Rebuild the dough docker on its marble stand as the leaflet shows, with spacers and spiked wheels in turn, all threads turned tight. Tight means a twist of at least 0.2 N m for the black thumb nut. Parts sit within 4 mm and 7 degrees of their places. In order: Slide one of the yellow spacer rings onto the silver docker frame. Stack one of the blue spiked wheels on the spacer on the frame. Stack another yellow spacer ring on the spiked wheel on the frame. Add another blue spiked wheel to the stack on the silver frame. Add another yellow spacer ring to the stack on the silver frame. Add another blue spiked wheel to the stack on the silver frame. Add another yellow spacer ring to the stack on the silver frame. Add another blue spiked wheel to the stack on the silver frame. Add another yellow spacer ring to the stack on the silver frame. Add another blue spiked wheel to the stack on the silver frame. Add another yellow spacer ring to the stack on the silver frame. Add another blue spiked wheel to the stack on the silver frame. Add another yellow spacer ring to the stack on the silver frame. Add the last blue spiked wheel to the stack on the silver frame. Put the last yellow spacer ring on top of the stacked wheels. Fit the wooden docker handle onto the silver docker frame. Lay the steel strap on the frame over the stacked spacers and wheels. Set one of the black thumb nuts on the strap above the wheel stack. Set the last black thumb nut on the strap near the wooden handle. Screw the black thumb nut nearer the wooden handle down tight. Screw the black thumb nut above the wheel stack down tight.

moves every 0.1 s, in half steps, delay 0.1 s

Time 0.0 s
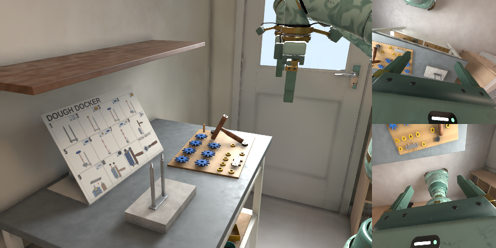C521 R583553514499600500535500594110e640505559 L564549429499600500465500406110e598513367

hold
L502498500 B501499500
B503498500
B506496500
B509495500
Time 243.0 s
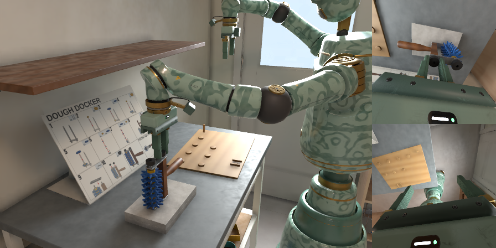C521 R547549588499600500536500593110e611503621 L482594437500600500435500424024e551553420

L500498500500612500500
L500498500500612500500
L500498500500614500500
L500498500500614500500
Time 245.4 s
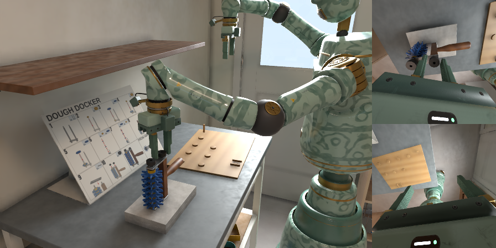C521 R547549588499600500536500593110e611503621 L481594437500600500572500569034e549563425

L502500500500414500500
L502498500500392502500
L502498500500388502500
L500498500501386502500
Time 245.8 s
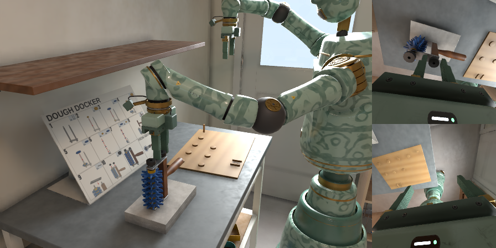C521 R547549588499600500536500593110e611503621 L481594437500600499521501598034e550560423

L500500500502386500500
L502500499500388500500
L502498499500388500500
L502498500500386502500
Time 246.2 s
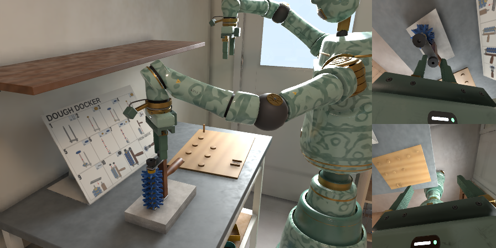C521 R547549588499600500536500593110e611503621 L481594437500600500435500576034e550557422

L502498500500388502500
L502498500500388500500
L500500500500388500500
L500500500500386500500
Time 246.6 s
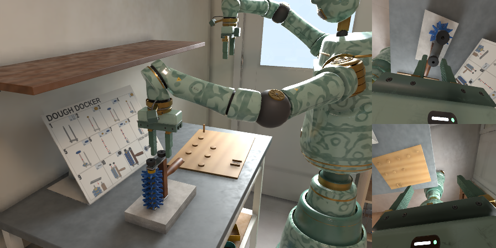C521 R547549588499600500536500593110e611503621 L481594437500600500401500515034e551554421

L502500500500386500500
L502498499500388502500
L502498499500388502500
L500498500500388500500
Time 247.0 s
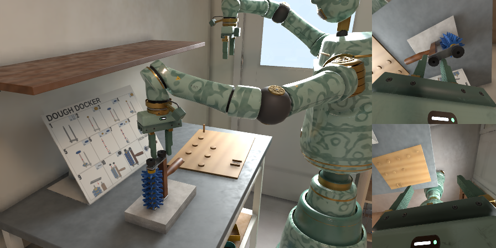C521 R547549588499600500536500593110e611503621 L481594437500600499421499438034e551552420

L500498500500386500500
L502498500500386500500
L502500500500386502500
L502500500500388502500
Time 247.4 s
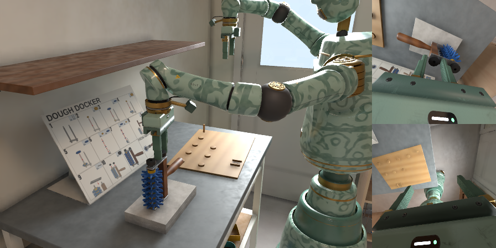C521 R547549588499600500536500593110e611503621 L481594437500600500502500400034e551550419

L502498500500388500500
L500498500502386500500
L500498500500386502500
L502500499500388502500
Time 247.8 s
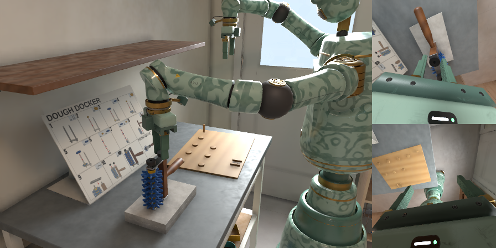C521 R547549588499600500536500593110e611503621 L481594437500600500574500433034e551548419

L502498500500396500500
L502498500500432500500
hold
L502500499500496500500
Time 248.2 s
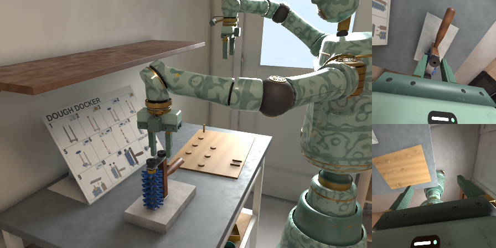C521 R547549588499600500536500593110e611503621 L481594438500600500597500477034e551547419

L500500498500500500485
hold
hold
hold
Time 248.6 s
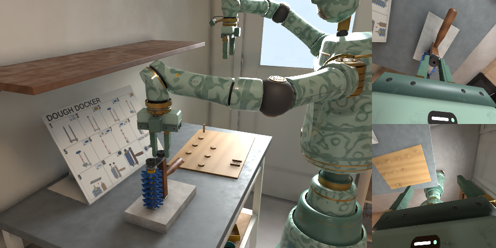C521 R547549588499600500536500593110e611503621 L481594437500600500597499477025e551547419

L502498500500508500500
L502498500500546500493
L502498500502586500504
L502498500500608500500
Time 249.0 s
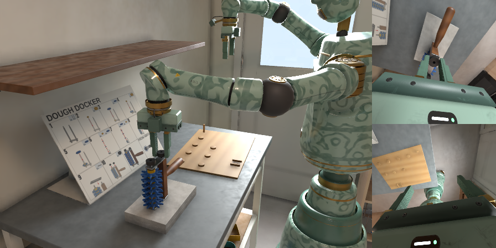C521 R547549588499600500536500593110e611503621 L481594437500600500586500449025e552548419

L500498500500614500500
L500498500500614500500
L500498500500612500500
L502498500500612500500
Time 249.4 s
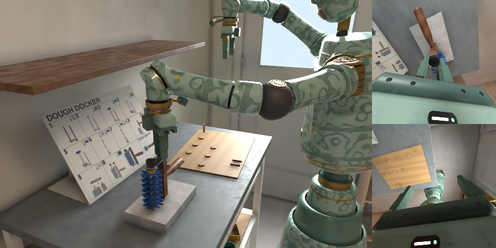C521 R547549588499600500536500593110e611503621 L481594437500600500521500402025e551550419

L502498500500614500500
L500498500500614500500
L500498500498612500500
L500498500498612500500
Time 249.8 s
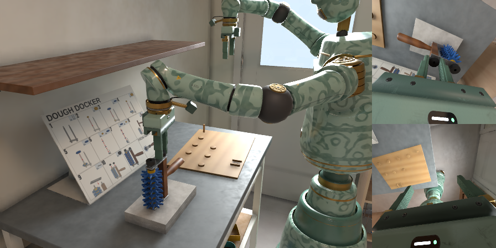C521 R547549588499600500536500593110e611503621 L481594437500600500443500418025e551553420

L500498500500612500500
L500498498500614500500
L500498498500614500500
L500498500500612500500
